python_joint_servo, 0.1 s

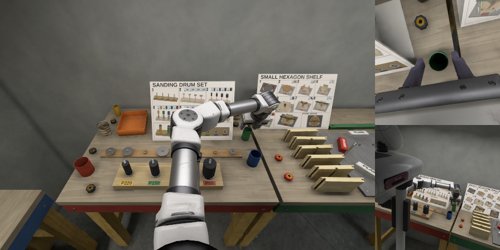R joints -6 92 97 72 108 75 -70, 869 -308 81, 38 0 -92, 1 -100 0, 55. Torso joints 675. Base. Head 0 41. Camera 254 0 635, 75 0 -66, 0 -100 0
arm.servo_j([-0.105, 1.598, 1.687, 1.251, 1.877, 1.314, -1.216])
arm.gripper.move(0.055)
torso.move(0.675)
base.move(0.000, 0.000, 0.000)
head.move(-0.001, 0.720)

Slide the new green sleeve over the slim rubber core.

arm.servo_j([-0.102, 1.571, 1.706, 1.246, 1.900, 1.288, -1.228])
head.move(-0.002, 0.720)
